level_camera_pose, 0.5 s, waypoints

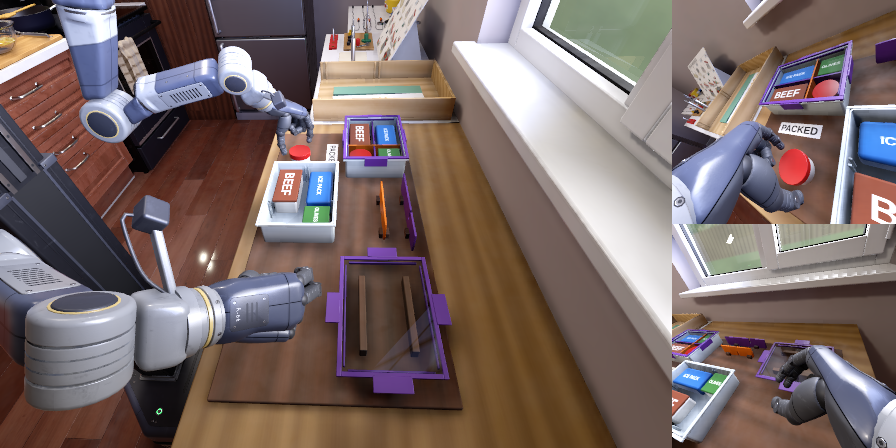R -81 367 257, 2 71 71, 100 0 -4, 20, tips 15 29 125, 23 64 125, 6 64 125, -10 40 66, -22 39 60. L -115 439 729, 0 100 -1, -74 0 -68, 44, tips 15 -6 124, 15 -87 125, 6 -44 74, -10 -41 65, -22 -40 59. Base. Camera 513, -2 71 70, 100 3 0
R480592314502571571600500496020t500500500i500500500m500500500r500500500l500500500 L471610432500600499426500432044t500500500i500500500m500500500r500500500l500500500 B500500500

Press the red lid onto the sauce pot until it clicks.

Rt500500499 L465612426494600494427492432044r500501501l501501501
